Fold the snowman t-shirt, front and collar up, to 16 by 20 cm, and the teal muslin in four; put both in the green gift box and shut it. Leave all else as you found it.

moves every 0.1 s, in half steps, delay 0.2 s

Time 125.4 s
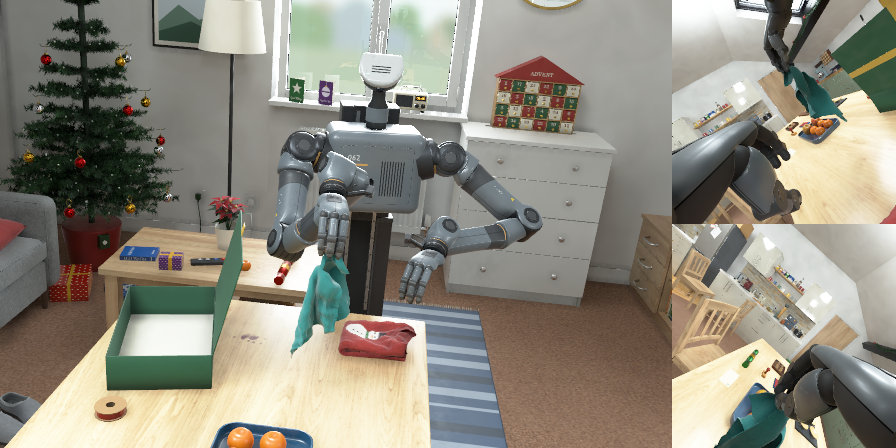C520 R511642596495592461501461408000t517545621i524556624m506556624r487552621e478674691 L560684632475586456529550582039t517481623i526425624m506425625r485425621e649663733

R508500503500508500500 L496498493503490519500t500501500i500499500
R508500503499510501500e505484485 L495496491502488520500i500500501
R507500502499512501500e498482483 L495496491503488521500t500501500i500499500r500501500
R507500502500512500500 L495496488502488523500i500501500e473524484
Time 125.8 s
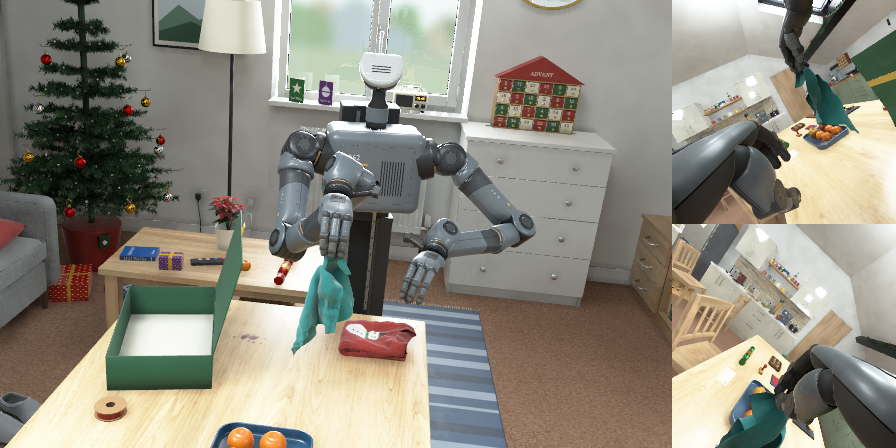C520 R512642596492592461495461408000t517545621i524556624m506556624r487552621e480673690 L559683629467583455515552584038t517480623i526426625m506426625r485425621e645669735

R508500503500512500500 L495496488502488523500
R510500502500512500500 L495496488503486524500t500496500i500503500m500501500
R510500502500512500500 L493494490504486526500t500499500i500501500r500501500
R510500505500512500500e508480482 L492496488504486526500t500497500i500502500m500501500
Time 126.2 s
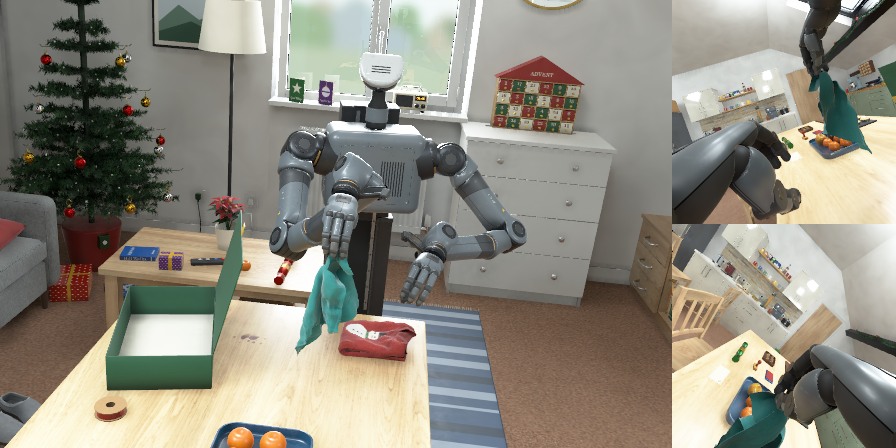C520 R514642596489592462486461409000t518545621i524557624m506556624r487552621e481672688 L557681626457577453498551586037t517480623i526427625m506426625r485426621e639676736

R508500503500512500500e502478482 L494496487501484526500t500501500i500501500
R507500502499514501500e508478482 L492494488503484527500i500499500
R510502502499514501500 L492496488503486527500t500501500i500499500r500501500
R511500503500512500500 L494496487503486527500
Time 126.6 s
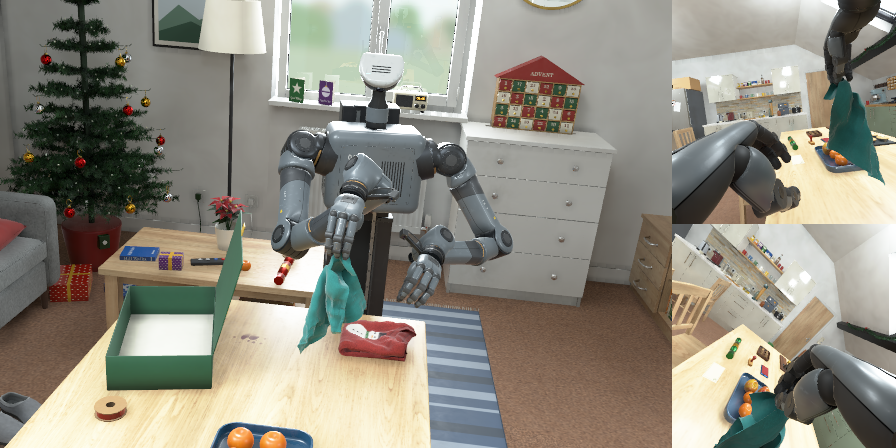C520 R516642596484592463476461411000t518545621i524557624m506556624r487552621e482669686 L555679622446567450476545586035t517479623i526428625m506427625r485427621e630683738

R511500503500512500500e510474481 L494496487503484527500t500499500i500501500m500501500
R510500502500514500500e504472478 L492494488503484527500t500497500i500502500
R507500502500514500500e507472478 L492496488503484527500t500499500i500501500
R508500503500512500500 L492496488504486526500t500497500i500502500m500501500
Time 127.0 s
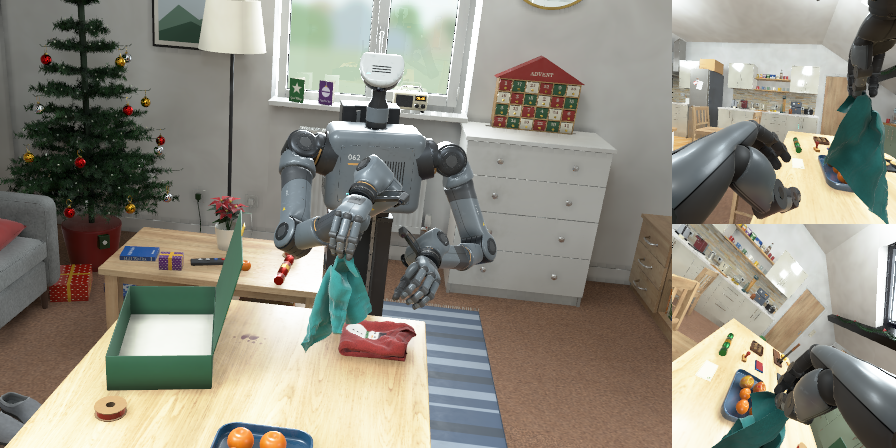C520 R518642596481592465467461414000t518545621i524557624m506556624r487552621e484666683 L553678618439556444457535583032t517478623i526429625m506428625r485428621e619690740

R510500502500512500500 L492496488503486524500t500501500i500501500r500501500
R510500502500512500500 L493496490503486524500t499500500i500499500
R508500503500512500500 L493496490503488524500t500501500i500500499e454504479
R508502503500512500500 L492496491502488523500i500499500e470500473
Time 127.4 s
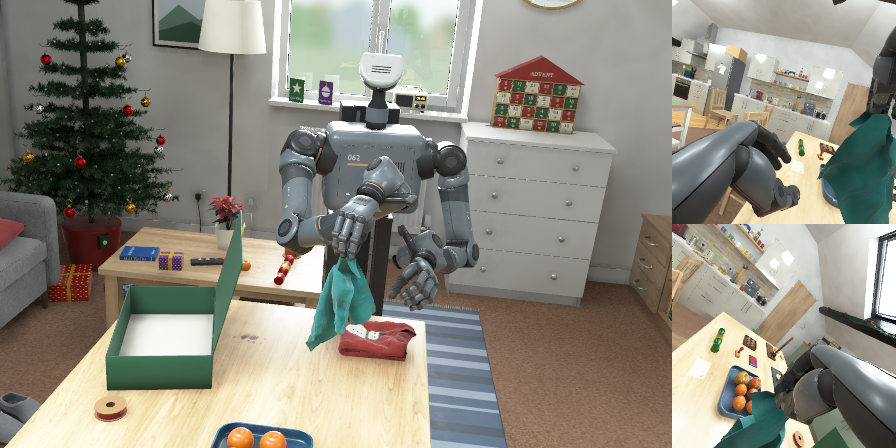C520 R520642596478592467459461417000t518545621i524557624m506556624r487552621e486664682 L552676615436547440444525579031t517478623i526430625m506429625r485428621e607694742

R508500503499510501500 L492498491503488521500r500501500e482496468
R508500503499510501500 L492496491502488520500t500497500i500501500m500501500e489494464
R505500503500510500500 L493496493500488518500t500499500i500501500e494492463
R505500503500508500500 L493498493502490517500t500498500i500501500e496492463
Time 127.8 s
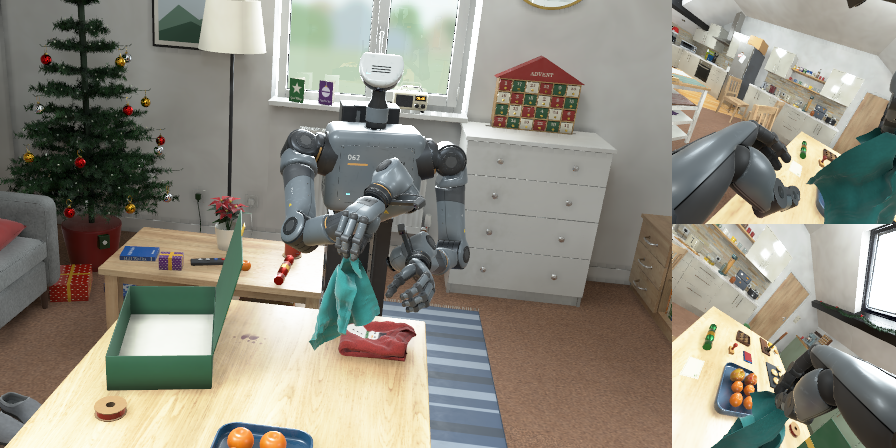C520 R521642596475592469453460421000t518545621i524557624m506556624r487552621e489662681 L550675612434537434434513574032t517477623i526429624m506429625r485429621e603694740

R505500503500508500500 L493498493502492517500t500501500e498492462
R505500503500508500500 L493498495503492516500e496492466
R504500502500506500500 L496500498502494511500e493492468
R503500503 L497500500501496507500
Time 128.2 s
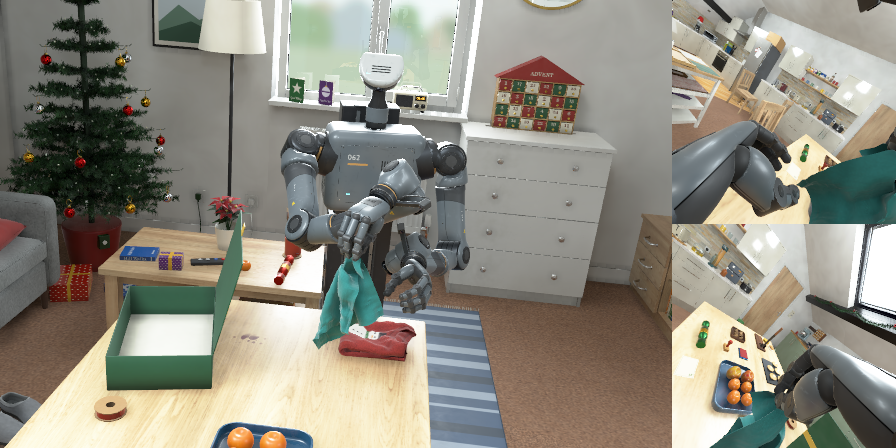C520 R522642596474592471447461424000t518545621i524557624m506556624r487552621e492660680 L549674610435530430428503569030t517477623i526430624m506430625r485430621e602694737

hold
hold
hold
hold
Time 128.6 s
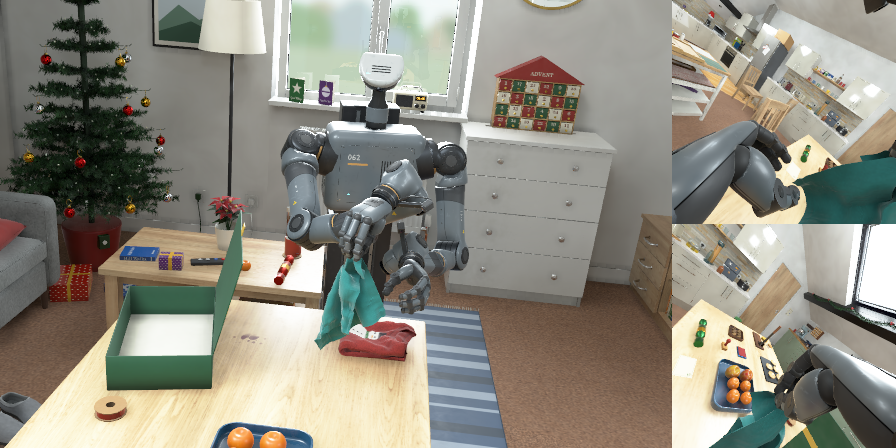C520 R523642595473592471447461425000t518545621i524557624m506556624r487552621e493660680 L549673609435528429426500568030t517477623i526430624m506430625r485430621e601694737

hold
hold
R500498506
hold
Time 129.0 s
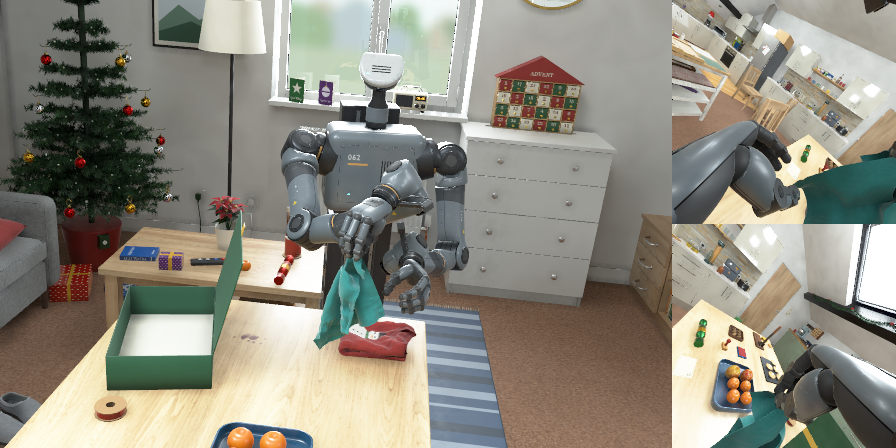C520 R523642595473592471447461425000t518545621i524557624m506556624r487552621e493660680 L549674609435528429426500568030t517477623i526430624m506430625r485430621e601694737

hold
hold
hold
hold
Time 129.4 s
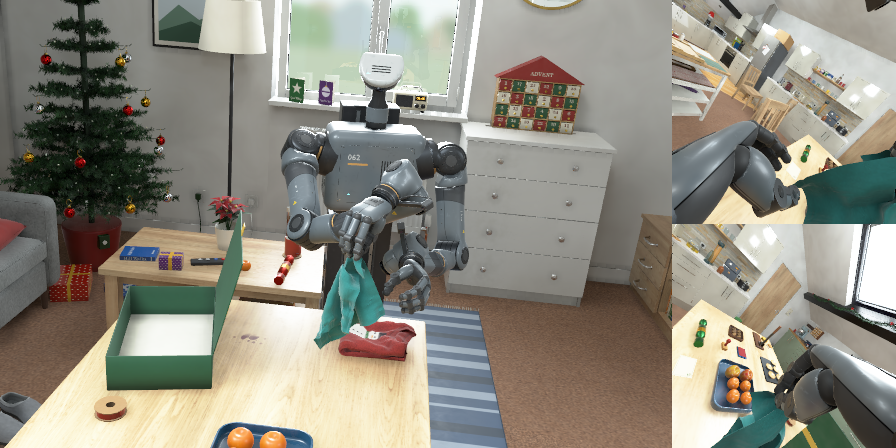C520 R523642596473592471447461425000t518545621i524557624m506556624r487552621e493660680 L549674609435528429426500568030t517477623i526430624m506430625r485430621e601694737

hold
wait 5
L497502497t500499500m500501500e506490468
L493506490t500495499i500503499m500502499r500501500e509488459
L491508487t500499500i500501500m500501500e507486456
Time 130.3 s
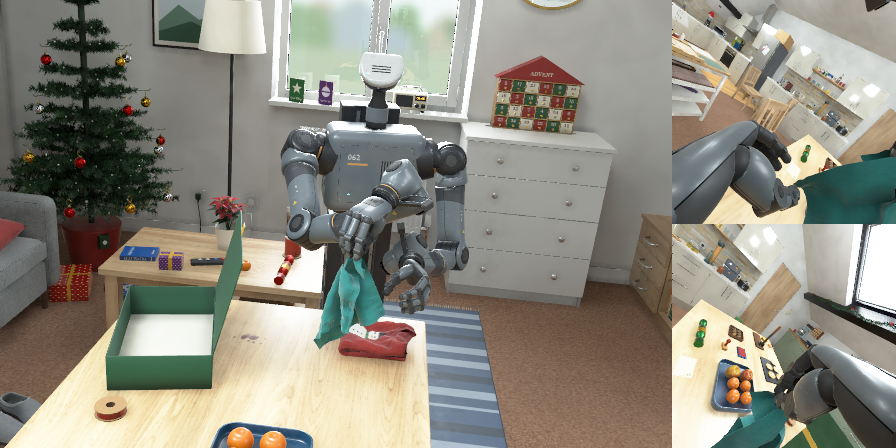C520 R523642596473592471447461425000t518545621i524557624m506556624r487552621e493660680 L549674609435528429426500568030t517477623i526430624m506430625r485430621e602693736

L488508484t500496500i500502500m500501500r500501500e504486456
L487508482t500501500i500499500m500499500r500501500e503484455
L488510481t500496500i500502500m500501500r500501500e500484455
L488510481t500501500i500499500m500500501r500501500e494484457
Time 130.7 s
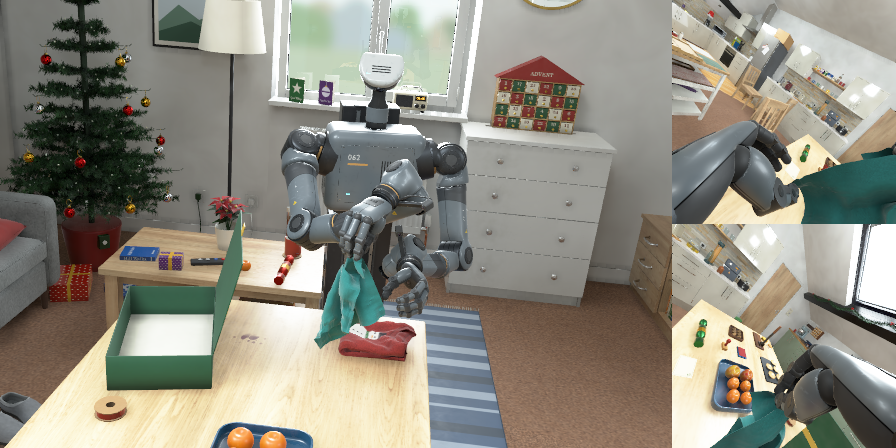C520 R523642596473592471447461425000t518545621i524557624m506556624r487552621e493660680 L547675605435528429426500568026t517474623i525432624m506431624r485431621e604691730

L484508482t500496500i500502500m500502500r500502500e495482456
L483508483t500501500i500499500m500500499r500501500e493482456
L484510482t500496499i500502500m500501499r500501500
L484508485t500501500i500501500m500501500r500501500
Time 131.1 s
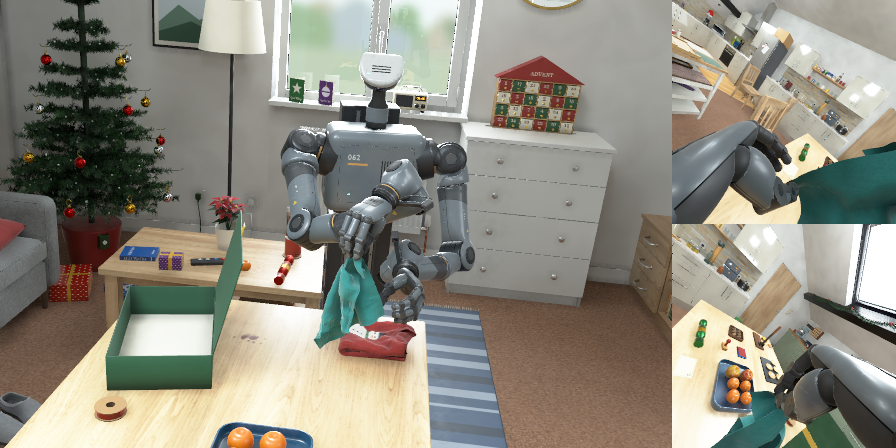C520 R523642596473592471447461425000t518545621i524557624m506556624r487552621e493660680 L543677600435528429426500567023t517472623i525432624m506432624r486432621e604689725

L484508488t500499500i500501500m500500501
L486506491t500494499i500503499m500502500
L489504494t500501500i500499500m500499500
L495504497t500496500i500502500m500502500
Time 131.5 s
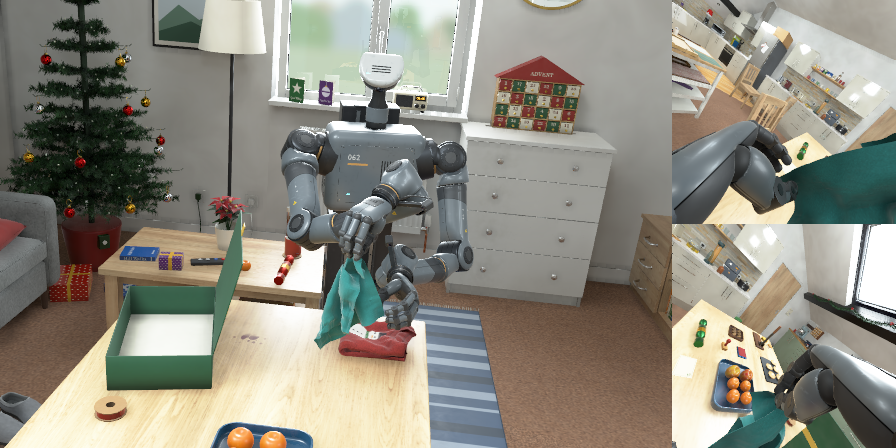C520 R523642596473592471447461425000t518545621i524557624m506556624r487552621e493660680 L540678596435528429426500567020t517470623i525434624m506433624r486433621e600688722

Lt500504501i500499501m500501500
Lt500500501m500501500r500504500
Lt500504501r500501500
hold
